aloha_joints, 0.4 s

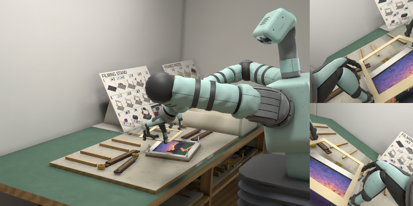R joints 94 59 -84 111 73 -65 105, 558 -80 83, -3 24 -97, 100 7 -1, 44, tips 8 -1 104, 17 83 104, 5 29 79. L joints 101 60 -92 121 73 -81 138, 528 105 84, 4 -24 -97, -97 -26 2, 44, tips 7 0 104, 18 -83 105, 4 -29 78. Torso joints 176. Base. Camera -258 1502 560, 48 -85 -20, -86 -50 4
[1.756, 1.051, -1.599, 2.107, 1.279, -1.409, 2.411, 0.54, 0.007, 0.000, 0.104, 0.018, -0.083, 0.105, 0.004, -0.029, 0.078, 1.648, 1.023, -1.467, 1.934, 1.266, -1.136, 1.841, 0.55, 0.008, -0.001, 0.104, 0.017, 0.083, 0.104, 0.005, 0.029, 0.079, 0.176, 0.000, 0.000, 0.000]

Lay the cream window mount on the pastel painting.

[1.781, 0.978, -1.649, 2.251, 1.296, -1.584, 2.705, 0.54, 0.011, 0.001, 0.104, 0.020, -0.082, 0.105, 0.004, -0.029, 0.078, 1.597, 1.110, -1.474, 2.093, 1.201, -1.120, 1.860, 0.57, 0.013, -0.002, 0.104, 0.020, 0.083, 0.104, 0.004, 0.029, 0.080, 0.176, 0.000, 0.000, 0.000]
